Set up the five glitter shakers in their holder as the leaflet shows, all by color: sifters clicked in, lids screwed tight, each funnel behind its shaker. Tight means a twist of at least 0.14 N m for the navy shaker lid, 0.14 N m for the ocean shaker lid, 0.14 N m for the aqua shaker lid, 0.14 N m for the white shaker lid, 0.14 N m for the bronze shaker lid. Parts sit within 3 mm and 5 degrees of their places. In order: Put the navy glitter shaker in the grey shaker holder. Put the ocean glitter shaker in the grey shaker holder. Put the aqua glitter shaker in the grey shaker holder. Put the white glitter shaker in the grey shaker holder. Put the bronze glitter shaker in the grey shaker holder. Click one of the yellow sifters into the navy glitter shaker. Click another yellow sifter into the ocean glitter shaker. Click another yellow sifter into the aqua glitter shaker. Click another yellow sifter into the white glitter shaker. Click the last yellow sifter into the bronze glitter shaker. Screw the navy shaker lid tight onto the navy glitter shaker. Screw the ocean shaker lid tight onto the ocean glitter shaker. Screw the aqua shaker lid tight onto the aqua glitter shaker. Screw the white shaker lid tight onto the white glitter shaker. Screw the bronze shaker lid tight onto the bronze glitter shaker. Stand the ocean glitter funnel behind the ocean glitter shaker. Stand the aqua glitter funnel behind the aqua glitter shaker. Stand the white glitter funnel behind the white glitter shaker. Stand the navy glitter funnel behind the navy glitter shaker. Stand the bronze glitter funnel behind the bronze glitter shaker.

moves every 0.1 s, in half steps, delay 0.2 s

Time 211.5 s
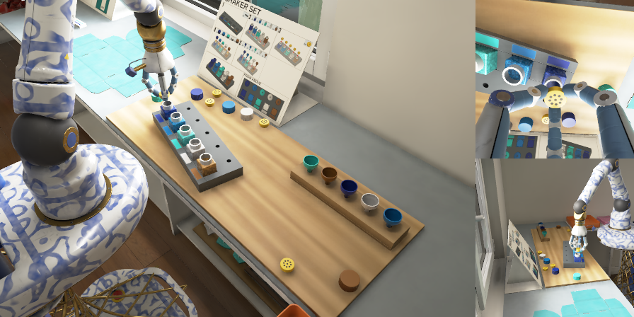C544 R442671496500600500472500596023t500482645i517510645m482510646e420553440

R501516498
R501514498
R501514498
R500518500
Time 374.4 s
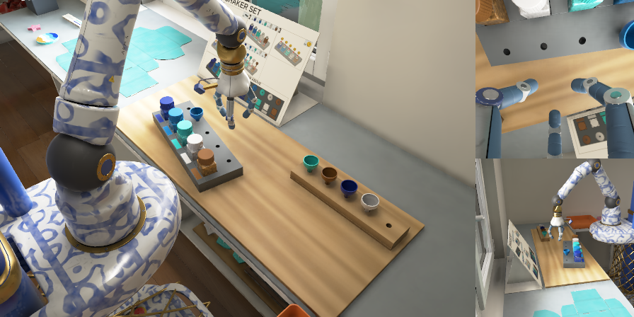C544 R495672467499600500516500599051t500466647i530517647m471517647e453555423

R588494437
R586494436
R588494437
R586496438
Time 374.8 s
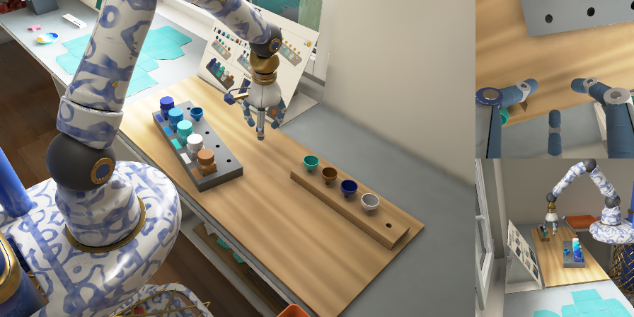C544 R514671453499600500516500599052t500466647i530517647m471517647e462556418

R585496440
R580500442
R556516458
R530530480
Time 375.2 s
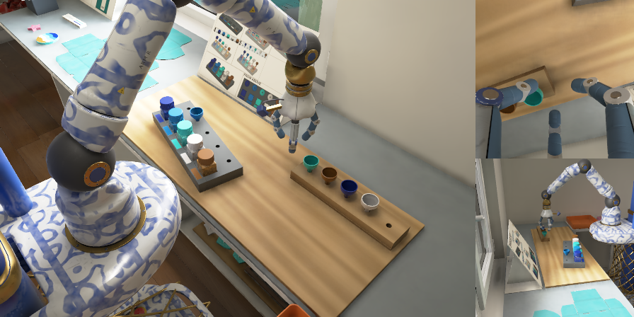C544 R533670440499600500516500599052t500466647i530517647m471517647e473559413

R511524494
hold
hold
hold
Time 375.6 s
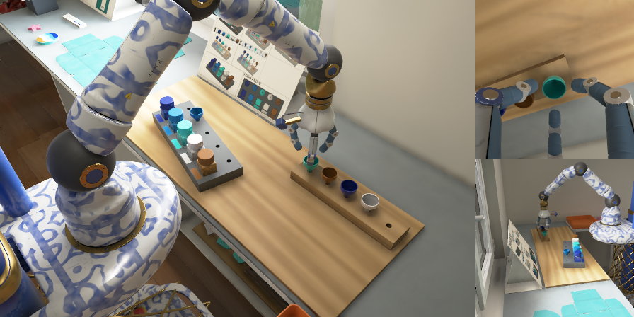C544 R541674434499600500516500599052t500466647i530517647m471517647e479564412

R502514501
R504528502
R504532502
R500530500
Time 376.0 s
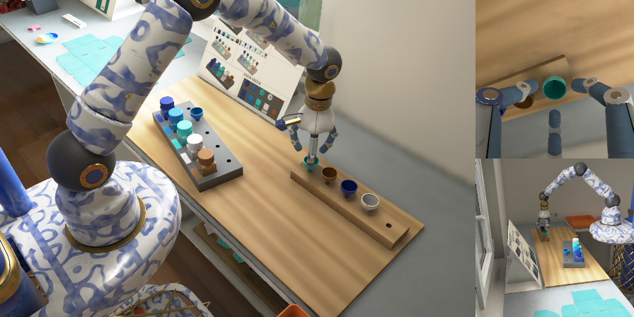C544 R541675434499600500516500599052t500466647i530517647m471517647e480564412

R500518500501500498500
hold
hold
hold
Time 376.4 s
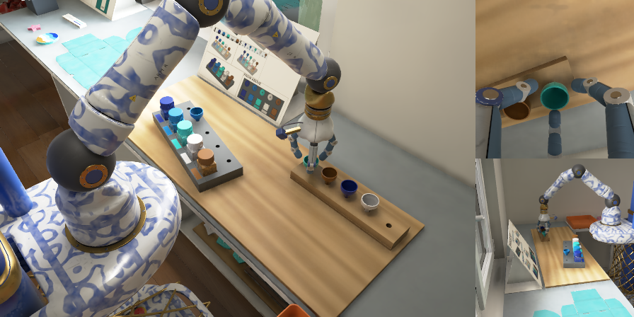C544 R542681434500600500516500599052t500466647i530517647m471517647e482567413

Rt500503500i497499500m502499500
Rt500509500i492496500m507496500
Rt500502500i498499500m502499500
Rt500507498i491495497m510494497
Rt500504500i497498500m503498500
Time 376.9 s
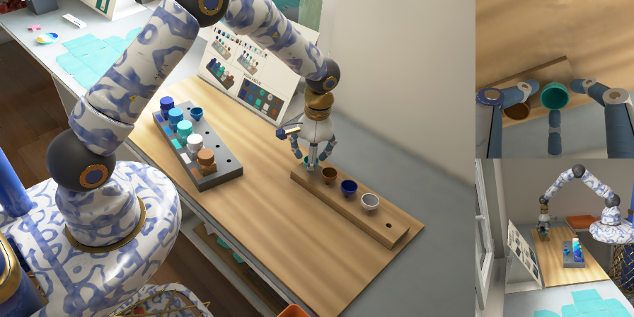C544 R542681434500600500516500599046t500469647i527515647m473516647e482567413

Ri497498500m503498500
Rt500502499i497498499m503498499
Rt500508496i488493494m512493494
Rt500514493i480489490m520489490
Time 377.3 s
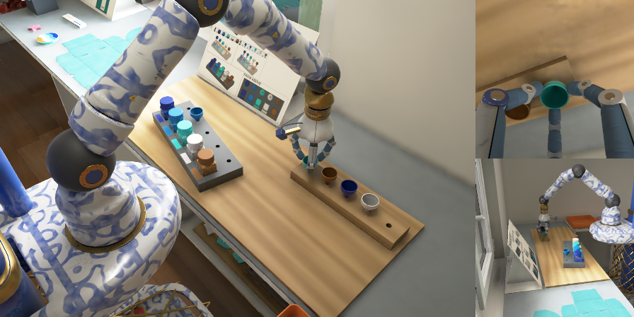C544 R542681434500600500516500599037t500474647i523513647m477513646e482567413

Rt500515494i480489490m520489490
R500496500
R500478500t500514494
R498454499
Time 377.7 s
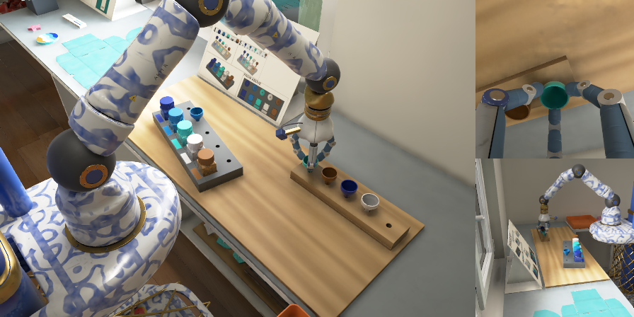C544 R542681434500600500516500599033t500475645i521512645m479512645e482567413

R492428503
R480416511
R457426526e446460500
R436446536e441462506
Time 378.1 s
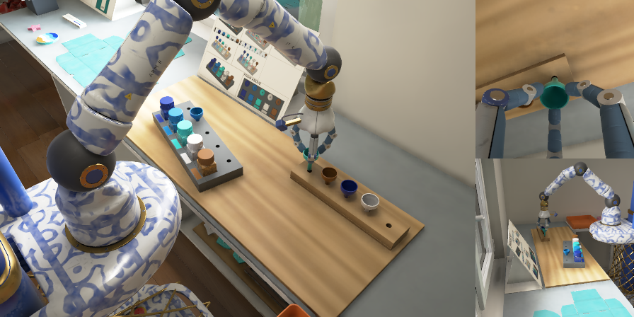C544 R541672434500600500516500599033t500475645i521512645m479512645e478562411

R421472546
R415494550
R412504551
R410506552i480491490m520490490
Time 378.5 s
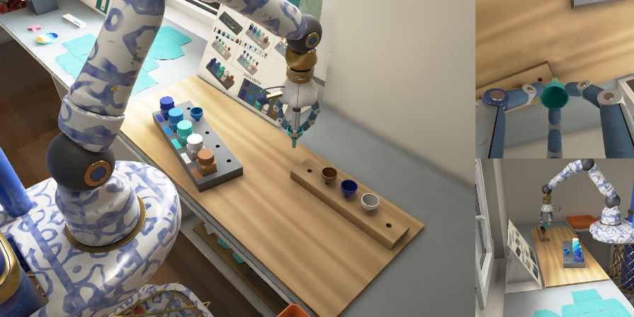C544 R528660442501600501516499599033t500476645i521511645m478512645e466554411

R411508550
R412508551499500502500
R410508552
R410506552
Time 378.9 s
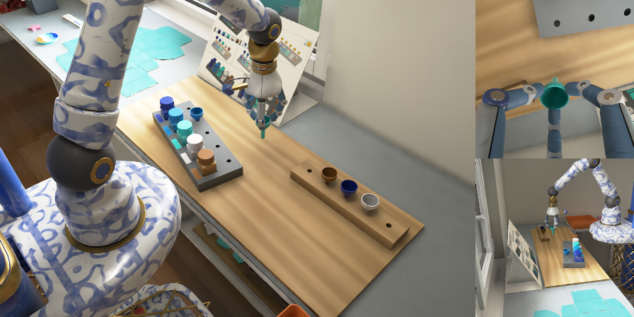C544 R509662453501600500516500599033t500476645i521512645m478512645e456550413

R411506550
R412508551
R415508550
R421510546
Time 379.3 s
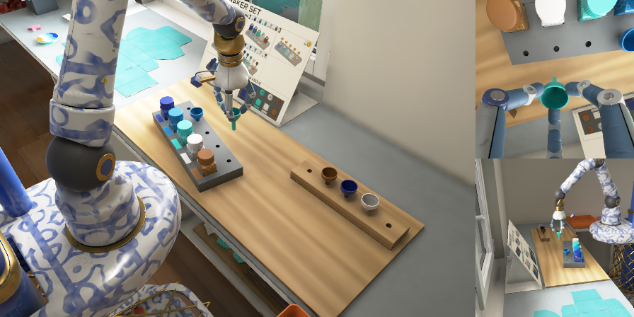C544 R490663464501600500516500599033t500476645i521512645m478512645e448549416

R444522531i480492491m521491490
R469532518
R489522506
hold
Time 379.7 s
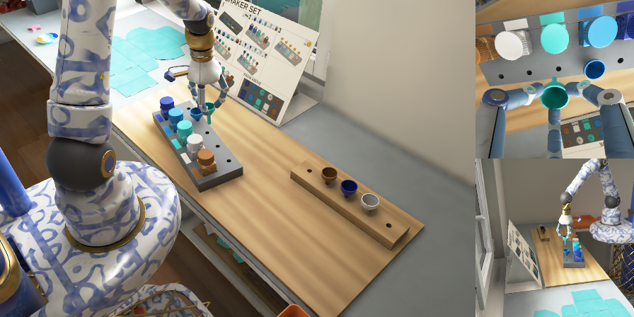C544 R474666473501600499516500599033t500476645i521512645m478512645e442550421

hold
hold
R502518501
R502532501502500501500i479492490
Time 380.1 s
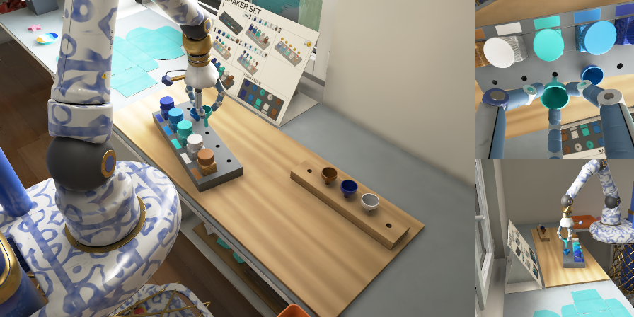C544 R473669474500600500516500599033t500476645i521512645m479512645e442552422

R502528501
R500516500
R498514499
R500514500
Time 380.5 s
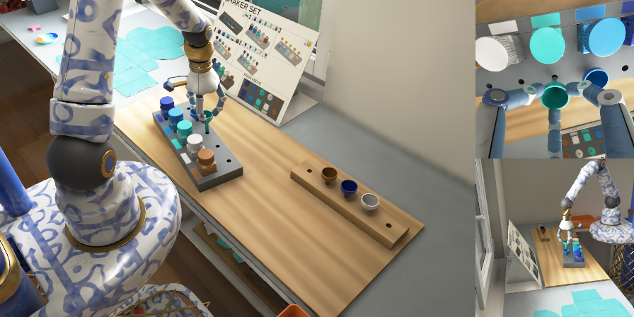C544 R473674474500600500516500599033t500476645i521512645m478512645e444553425

R500508500
hold
hold
hold
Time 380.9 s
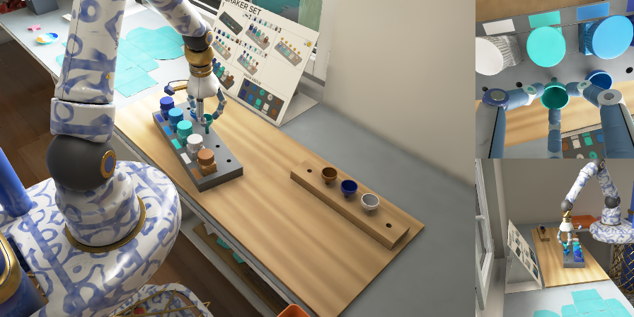C544 R473677474500600500516500599033t500476645i521512645m478512645e445555426

R501512498
R501522498e498512514
R500526500
R500522500t500512495m522491489
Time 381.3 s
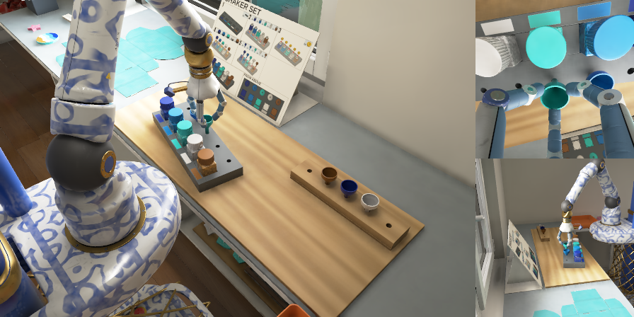C544 R473678474500600501516499599033t500476645i521512645m478512645e445555426

R500512500
hold
Ri478493490
hold
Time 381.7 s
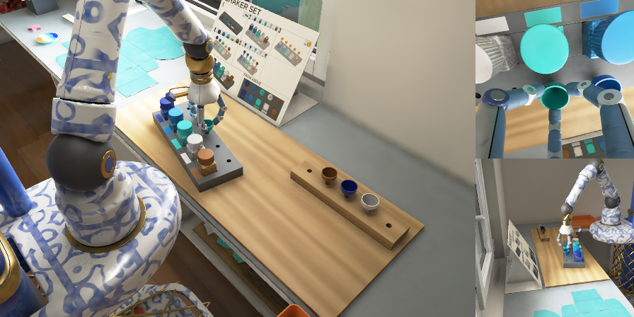C544 R473682474500600501516499599033t500476645i521512645m479512645e445557429

Rt500509497i483494493m517493493
Rt500503499i494498498m506498498
R501500498t500499500i501500500m499500500
Rt500499500m499500500
R500496500t500498500i501501500m499501500
R501476498t500498500i502501500m499501500
R509456493498500499500t500494500i505503500m496503500
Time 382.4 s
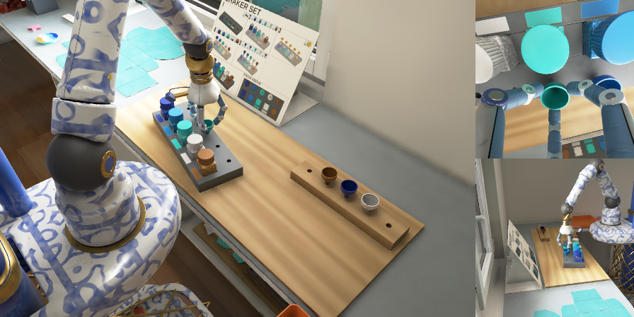C544 R473682474500600501516499599037t500475645i523513646m476513646e445557429

R537460472498496499500i505503500m495503500
R568476450500492500500t500495501i504502501
R586488436500490500500t500497501m498501501
R592492434500486500500
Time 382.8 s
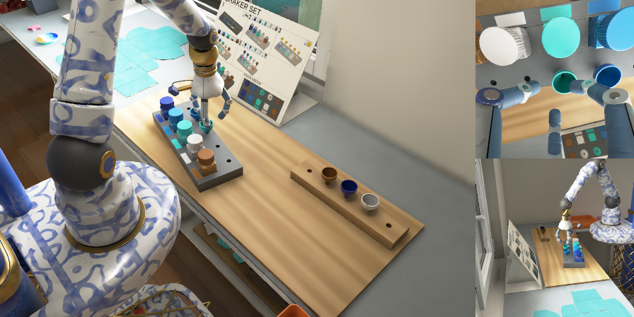C544 R478675470500600500514500599047t500469645i527516646m473516646e445554424

R590496433498486499500i501500500
R590496433498486499500m499500500
R590496433498486499500
R592496434500486500500
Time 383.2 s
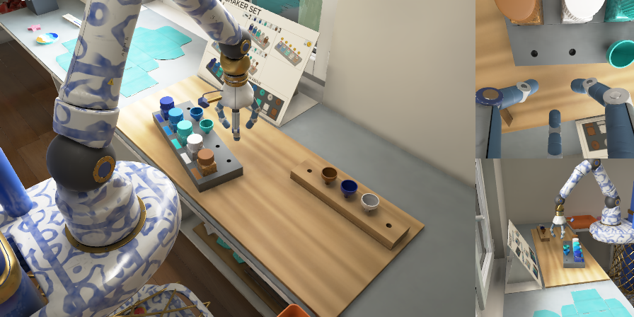C544 R498673456500600500504500600051t500467646i529516647m471517647e455552417

R592496434500486500500
R590494433499484497500e541510478
R590494433499484497500e541514478
R590496433500486500500e547518476
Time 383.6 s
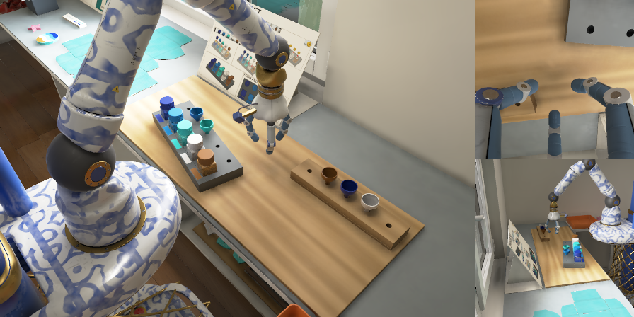C544 R517672441499600500493500600051t500467646i529517647m470517647e466554411

R590496433500486500500
R590496433499486497500
R590496433499486497500
R590496433501486498500
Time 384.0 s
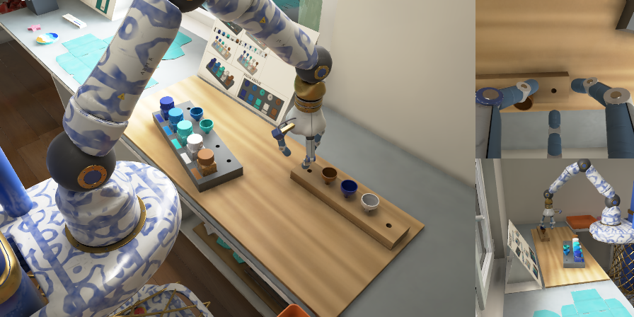C544 R536671427499600500482500598051t500467646i529517647m470517647e476557406

R590496433501486498500
R590496433501486498500
R589496435499488497500
R583500439499490497500
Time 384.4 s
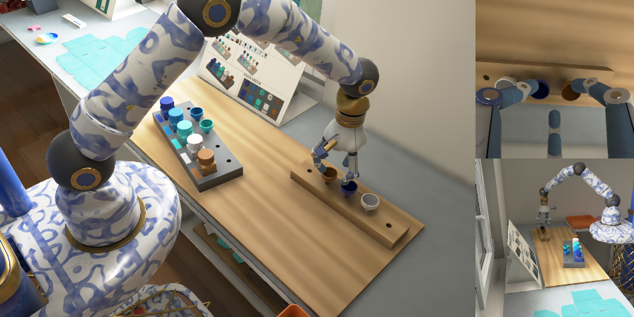C544 R556670412499600500471500596051t500467646i529517647m470517647e487564398

R559518457501492498500
R531532476
R512524492
hold
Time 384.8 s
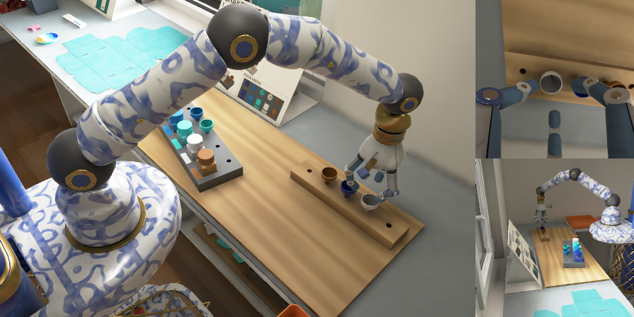C544 R571673401499600500465499594051t500467646i529517647m470517647e497574392

R500500500
hold
R500502500
R498514499
R496526498
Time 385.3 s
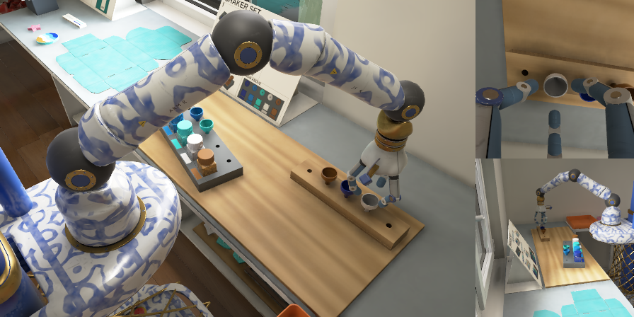C544 R572675400500600500465500594051t500467646i529517647m470517647e499577391

R496530498
R498528499
R500518500
hold
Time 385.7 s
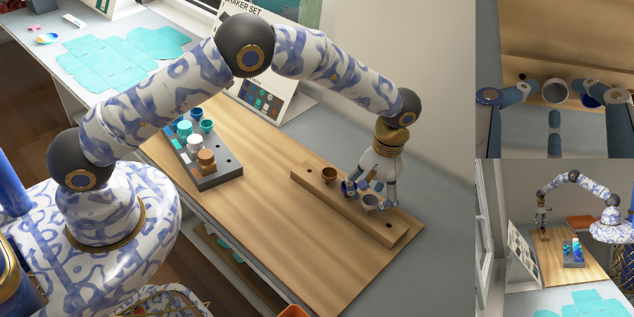C544 R571679400500600500465500594051t500467646i529517647m470517647e500578391

hold
hold
Rt500505500i495498500m505498500
Rt500510500i490495500m510495500
Rt500502500i496498499m504498499
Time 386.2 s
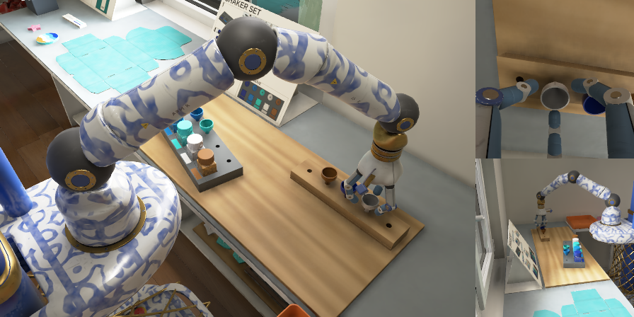C544 R571682400500600500465500594051t500467646i529517647m470517647e501579392

Rt500508498i489494496m511493496
Rt500503500i499500500m500499500
Rt500504499i495497499m505498499
Rt500509497i488493495m513493495
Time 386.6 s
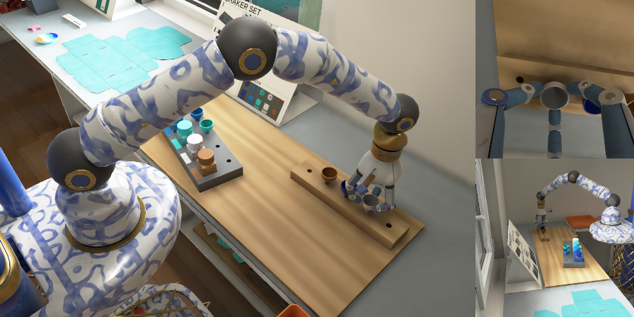C544 R571682400500600500465500594037t500473646i523513646m477513646e501579392

Rt500515493i479488489m522488489
R500486500i479488489
R500464500
R494438504
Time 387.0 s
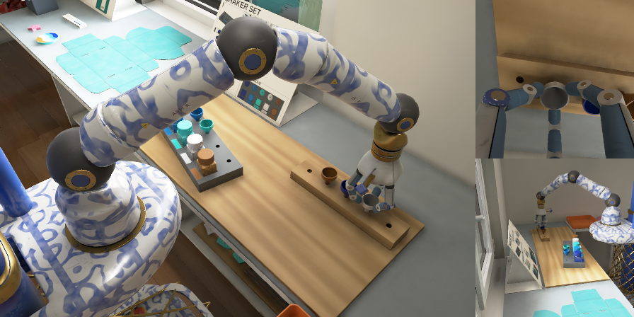C544 R571682400500600500465500594033t500475646i522512646m478512646e501579392

R485416509497502501500i480489490
R466416521497504501500
R441436539500506500500e444438521
R423462551502506501500e440440525
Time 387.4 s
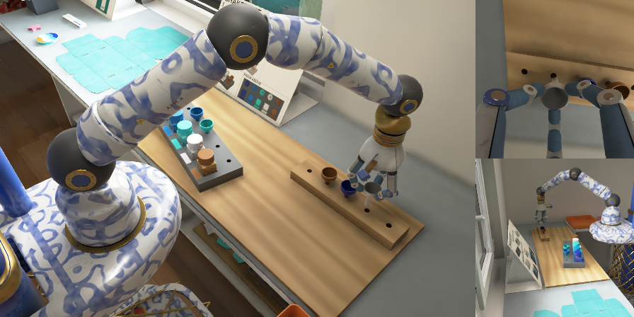C544 R570669401500600500465500594033t500476645i521512645m478512646e496573392

R412486557501506503500
R409500558499508502500
R409504560499508502500
R409506560499506502500
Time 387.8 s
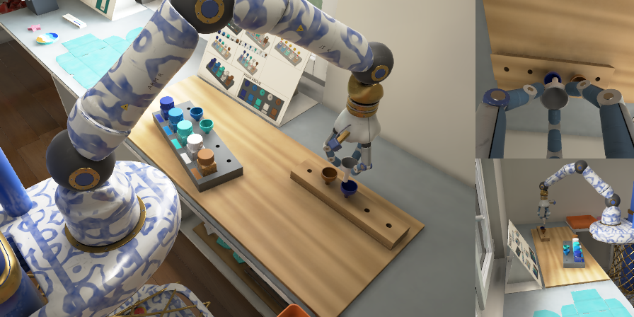C544 R555660411501600500470500595033t500476645i521512645m478512646e484560396

R409506558499506502500
R409506558501506503500
R409504560501506503500
R409504558499508502500i479490489m521490489
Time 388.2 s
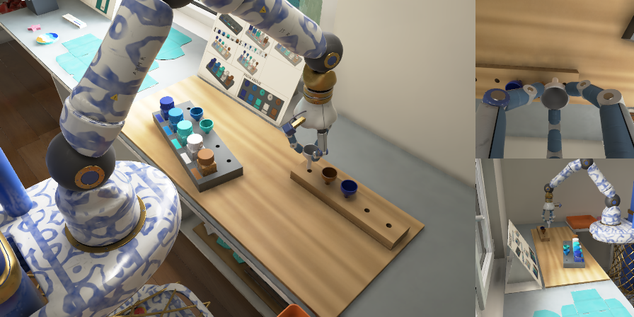C544 R536661423501600499475501597033t500476645i521512645m478512646e472552400

R409506558499508502500
R409506558501506503500
R411504559501506503500
R409504558499506502500
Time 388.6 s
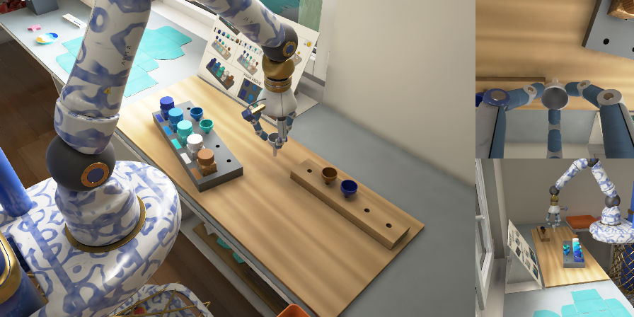C544 R516663436501600499480501598033t500476645i521512645m478512646e462548404

R409506558500506500500
R410506556502506501500
R413506555501506503500
R429514547501506503500
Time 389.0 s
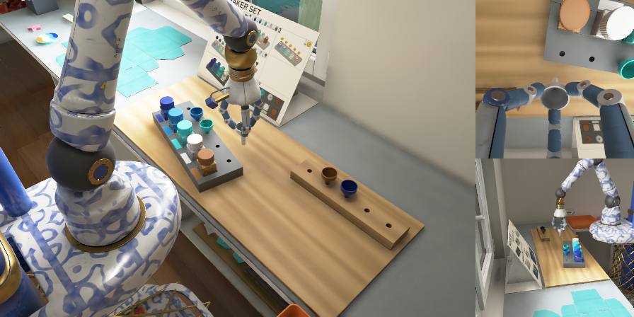C544 R496664449501600499485501599033t500476645i521512645m478512646e453546407

R456528529
R480528513
R494514504
hold
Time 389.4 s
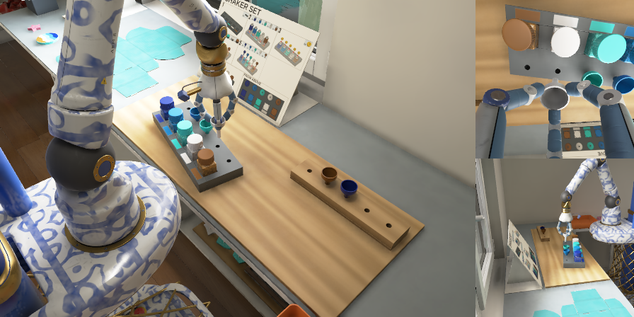C544 R482667459500600500489500599033t500476645i521512645m478512646e449547412

R501500498
hold
R500510500498500499500
R500526500496500498500
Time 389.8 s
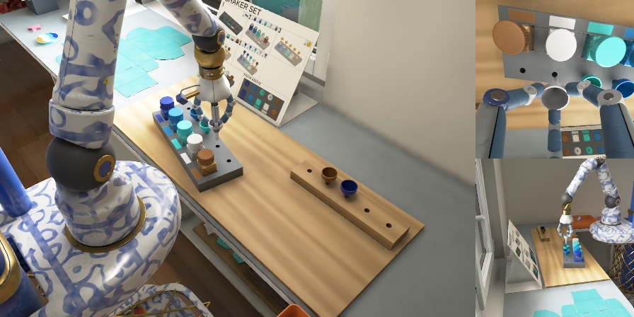C544 R481669459500600500489500599033t500476645i521512645m478512646e449548413

R501532503496500498500t500513495i479491490m522491489
R499522502
R500514500
R500514500
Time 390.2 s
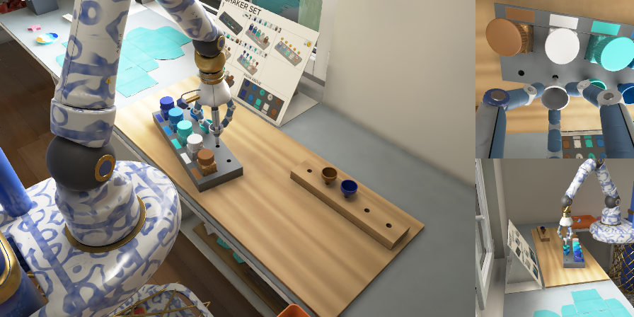C544 R481674459500600498489502599033t500476645i521512645m478512646e451550416

R500512500
hold
hold
hold
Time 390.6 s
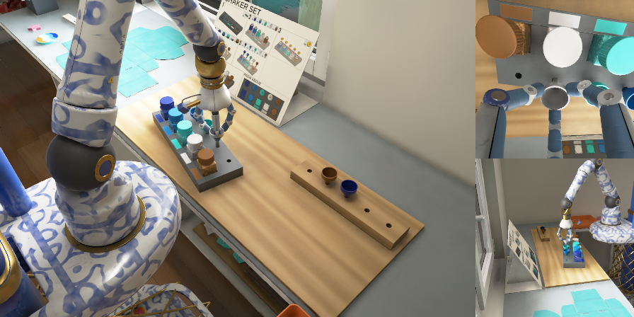C544 R481677459501600498489502599033t500476645i521512646m479513646e452551418

R500510500e496506509
R501522498
R500526500
R501522498
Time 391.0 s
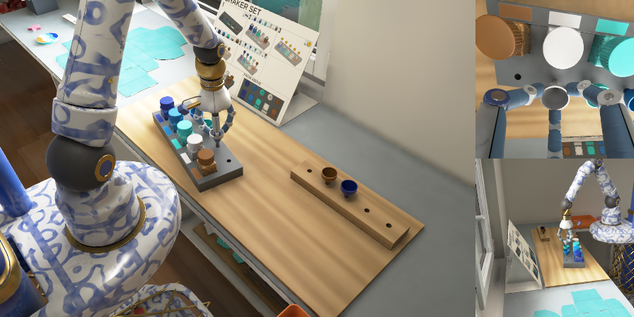C544 R481679459501600498488502599033t500476645i521512646m479513646e451552419

R500512500
R498504499
hold
hold
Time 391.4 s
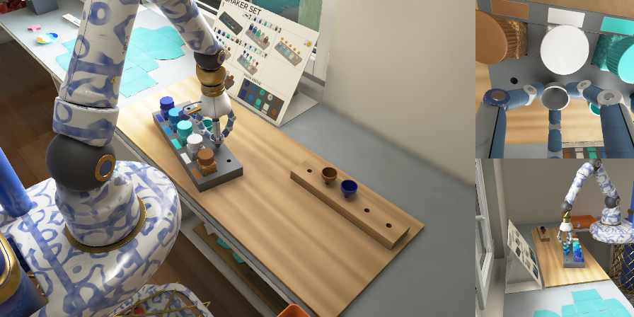C544 R481682459501600498489502599033t500476645i521512646m479513646e452554421

R500502500t500510496i483493492m517493492
R500500500t500503499i494498498m506497498
Rt500499500i501500500m499500500
R500496500t500499500i501500500m499500500
R501478498502500501500t500498500i501501500m499501500
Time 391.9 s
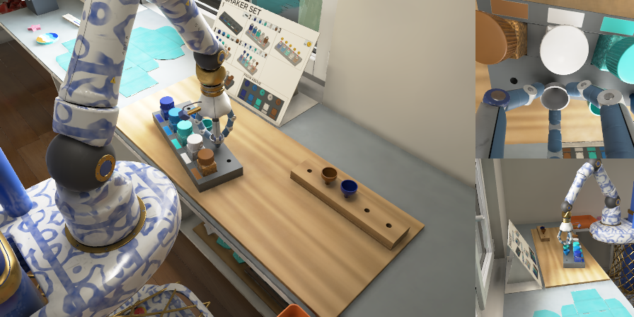C544 R481682459501600498489502599034t500476645i521513646m478513646e452554421

R507458494504500502500t500498500i501501500m499501500
R532448479504498502500t500494500i505503500m496503500
R562452465502494501500t500494500i505503500m495503500
R582468453500492500500
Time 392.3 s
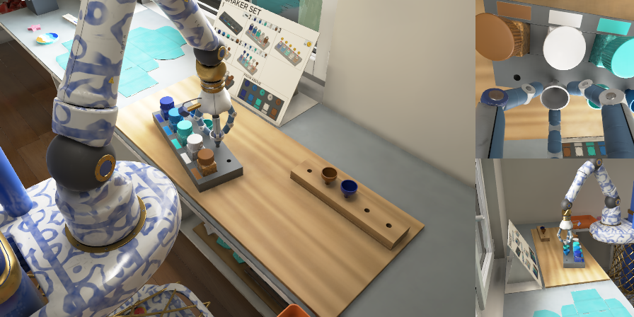C544 R481677459500600499489501599038t500473646i524514646m476514646e452551418

R590486448498492499500t500497501i503501501
R593496447498492499500
R593498445500492500500
R593498445501490498500
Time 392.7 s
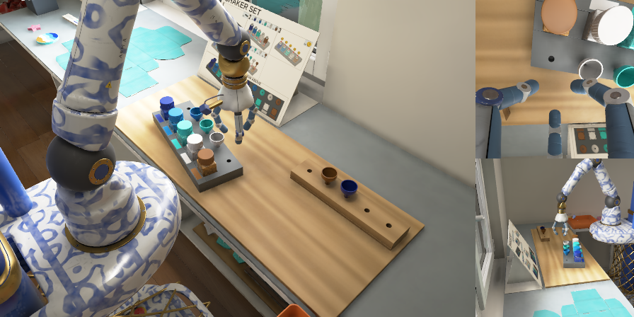C544 R497670449500600500484500599050t500467646i528516646m471517646e457549410

R593500445499490497500
R593500445498492499500
R593498445500492500500
R592500444501490498500
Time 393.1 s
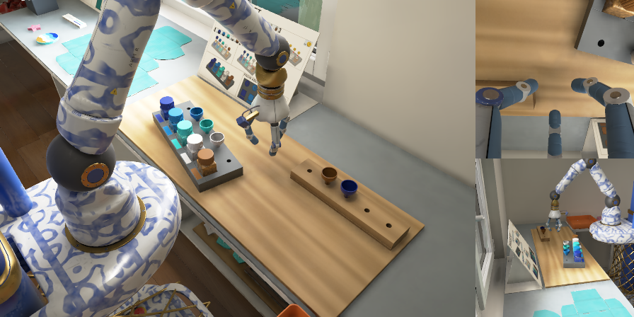C544 R517670438500600500477500597051t500466647i530517647m471517646e467552406

R592500444501490498500e545526484
R593500445499492497500
R593500447499492497500
R591502446501492498500
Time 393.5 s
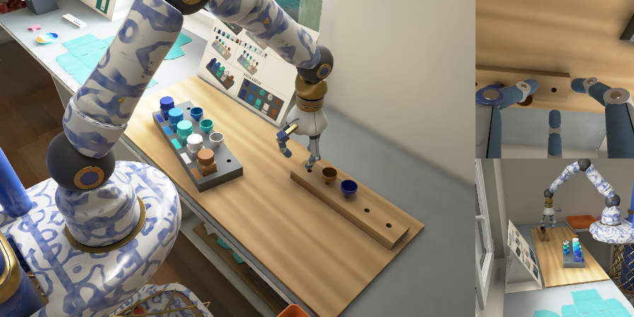C544 R537670426499600500470500595051t500466647i530517647m471517646e478557401

R585506450501492498500
R560520464
R534530479
R514522493
